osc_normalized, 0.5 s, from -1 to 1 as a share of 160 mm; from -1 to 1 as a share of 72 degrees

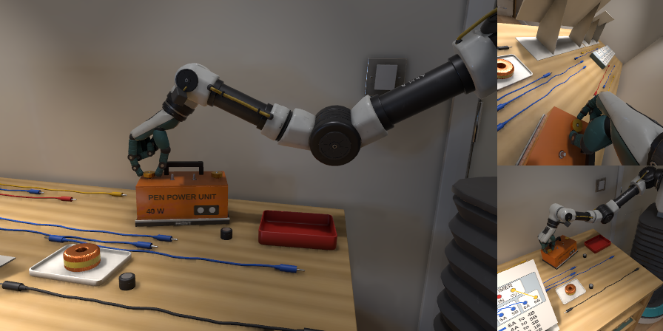R 635 -465 928, 0 0 -100, 99 -15 0, 15, tips 17 27 124, 15 68 125, 7 45 63, -10 42 56, -22 42 51. Base. Camera 539 359 1138, -15 -96 -23, -99 15 3

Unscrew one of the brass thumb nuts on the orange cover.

[0.006, 0.007, -0.002, 0.000, -0.004, -0.741, 0.68, -0.013, -0.010, 0.000, 0.000, 0.000, 0.000, -0.004, 0.002, 0.050, 0.001, -0.011, 0.050, -0.002, -0.012, 0.033, 0.000, 0.000, 0.000]
